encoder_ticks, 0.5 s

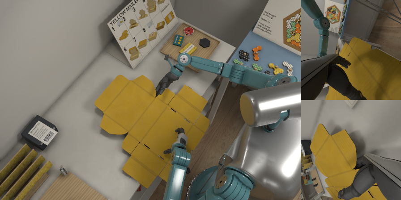R joints 51 21 -36 58 95 -70 75, 574 -71 876, -16 99 3, 36 9 -93, 73, tips 15 3 125, 21 91 126, 4 91 125. L joints 32 45 -59 132 29 -54 -26, 386 79 837, 53 0 -85, -3 100 -1, 96, tips 16 12 123, 21 -106 124, 4 -106 126. Torso joints 289. Base. Camera 154 632 2365, 26 -39 -88, -82 -57 1
2626,2291,1635,2711,3123,1248,2897,73,15,3,125,21,91,126,4,91,125,2410,2561,1377,3545,2381,1438,1748,96,16,12,123,21,-106,124,4,-106,126,289,0,0,2048

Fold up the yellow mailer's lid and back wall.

2626,2291,1635,2711,3124,1248,2896,73,15,3,125,22,90,125,4,91,125,2425,2529,1368,3430,2348,1531,1689,96,15,12,123,21,-106,124,4,-106,126,289,0,0,2048
